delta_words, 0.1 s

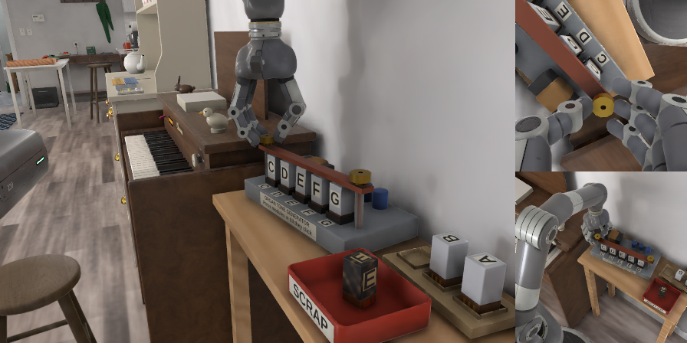R 13 196 829, 0 100 0, -97 0 25, 24, tips 0 -22 174, 30 20 177, 0 26 178, -30 20 177. Camera 1130, -1 32 95, 100 4 0

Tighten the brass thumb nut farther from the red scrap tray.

R near 1 cw 20 close 16t500508498i500497500m500492498r500497500
